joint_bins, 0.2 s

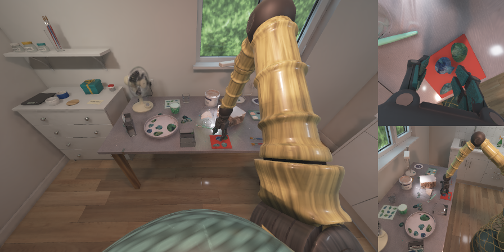R joints 131 22 -17 106 1 -20 45, 647 -514 799, 2 1 -100, -96 -28 -3, 62. Torso joints 634. Base. Head -24 42. Camera 127 -34 1489, 68 -30 -67, -41 -91 0

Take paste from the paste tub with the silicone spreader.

125 125 125 129 143 132 147 141 128 128 128 128 128 128
